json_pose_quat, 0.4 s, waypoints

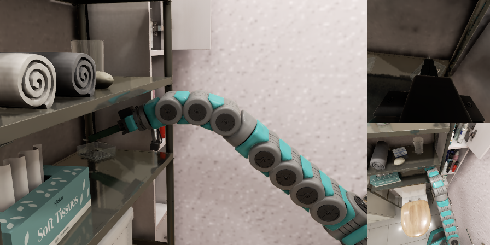R 885 -61 990, 92 -9 -38, -10 -99 -3, 1. Camera 566 805 1224, 8 -97 -21, -100 -8 -1
{"arm": {"position": [0.885, -0.061, 0.990], "rotation": [0.018, 0.828, -0.050, 0.558], "gripper": 0.001}}

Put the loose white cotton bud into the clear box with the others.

{"arm": {"position": [0.886, -0.061, 0.965], "rotation": [0.016, 0.848, -0.051, 0.527], "gripper": 0.000}}
